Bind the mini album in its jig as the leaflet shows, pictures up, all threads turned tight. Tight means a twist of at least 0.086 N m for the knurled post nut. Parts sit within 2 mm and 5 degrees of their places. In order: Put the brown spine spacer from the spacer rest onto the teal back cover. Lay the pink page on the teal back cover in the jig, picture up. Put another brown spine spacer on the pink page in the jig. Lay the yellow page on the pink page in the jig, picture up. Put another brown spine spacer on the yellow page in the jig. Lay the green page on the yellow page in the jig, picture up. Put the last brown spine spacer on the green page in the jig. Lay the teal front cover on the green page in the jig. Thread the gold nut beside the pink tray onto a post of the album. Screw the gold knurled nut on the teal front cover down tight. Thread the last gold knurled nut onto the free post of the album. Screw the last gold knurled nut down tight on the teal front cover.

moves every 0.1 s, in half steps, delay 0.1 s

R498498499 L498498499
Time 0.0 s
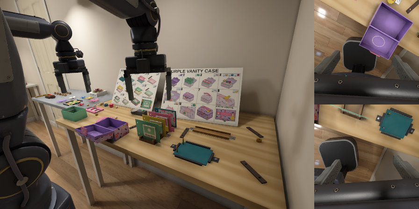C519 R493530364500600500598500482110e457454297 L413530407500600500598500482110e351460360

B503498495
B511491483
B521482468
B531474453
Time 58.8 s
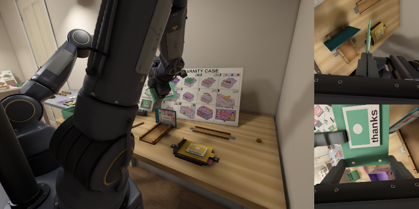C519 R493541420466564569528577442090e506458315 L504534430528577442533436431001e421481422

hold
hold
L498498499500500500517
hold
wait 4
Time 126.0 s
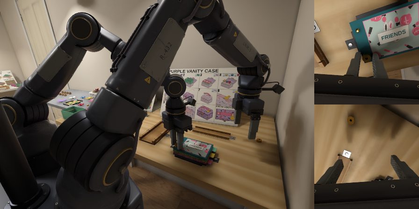C519 R577570375500600500493500400101e518471342 L514581372500600500571500430024e449478377

L497498500500386500500
L498498499500386500500
L498500499500386500500
L497500500500390500500
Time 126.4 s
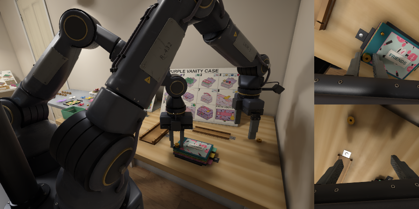C519 R577570375500600500493500400101e518471342 L515581372500600500600500507024e450478368

L497498500501388498500e503504466
L496498499501386498500
L496498499500386500500
L498498499500390500500
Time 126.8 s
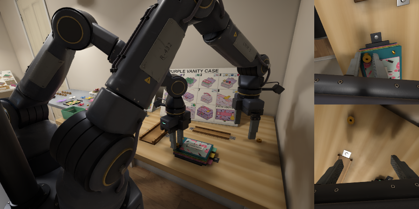C519 R577570375500600500493500400101e518471342 L514581372500600500562500579024e450478359

L500498500500388500500
L497498500500396500500
L497498500500434500500
L498498499500476500500
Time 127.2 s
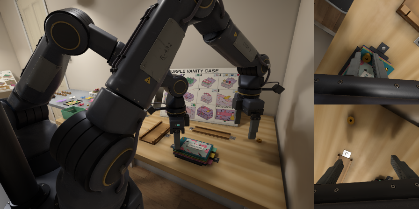C519 R577570375500600500493500400101e518471342 L514581372500600500497500600024e451480352

hold
L497500500501500498476
hold
hold
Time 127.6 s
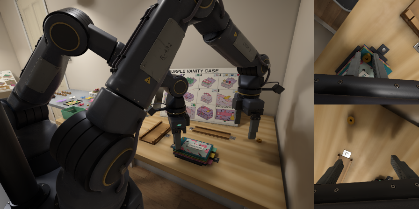C519 R577570375500600500493500400101e518471342 L515581372500600500495500600024e451480352

hold
hold
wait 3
R523504507500500500460 L497498500500544500500
R551510515500500500460 L497498500500588500500
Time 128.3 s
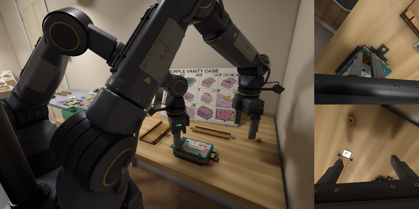C519 R577570375500600500493500400101e519473343 L514581372500600500499500600016e451480353

R571518522500500500460 L497498500500604500500
R580520524500500500460 L498498499500606500500
R568516519501500498460 L498498499500604500500
R554512514501500498464 L498498499500606500500
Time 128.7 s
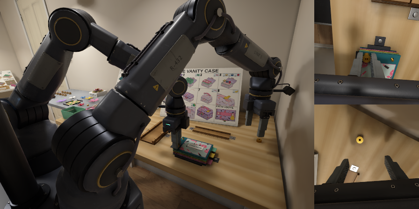C519 R593574380499600500493500400061e529486348 L515581372500600500569500573016e450478361

R529504509 L496498499500608500500
L497498500500606500500
L497498500500608500500
L498498499500604500500
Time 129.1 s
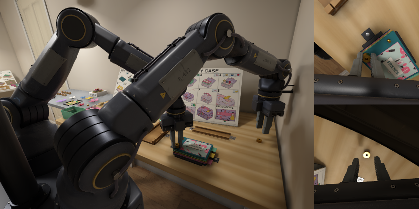C519 R599576382499600500493500400032e532491349 L514581372500600500599500511016e450477368

L498500499500606500500
L497500500500604500500
L497498500500604500500
L496500499500604500500
